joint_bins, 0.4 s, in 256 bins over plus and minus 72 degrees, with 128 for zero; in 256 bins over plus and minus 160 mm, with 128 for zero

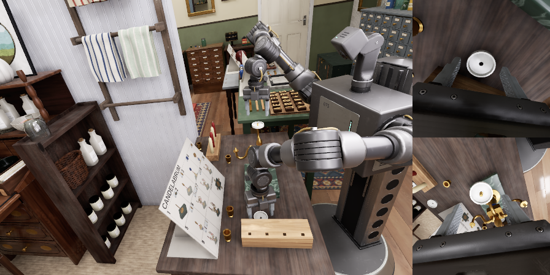R joints 147 31 -109 124 -69 46 129, 384 -192 316, 1 3 -100, -83 56 1, 76. L joints 110 10 -127 103 -54 12 -94, 507 118 26, 0 1 -100, -100 7 0, 76. Torso joints 582. Base. Camera 728 692 780, -9 -85 -51, -97 19 -15

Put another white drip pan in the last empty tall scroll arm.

128 128 128 128 128 128 128 176 126 128 128 127 129 126 127 107 128 128 128 128
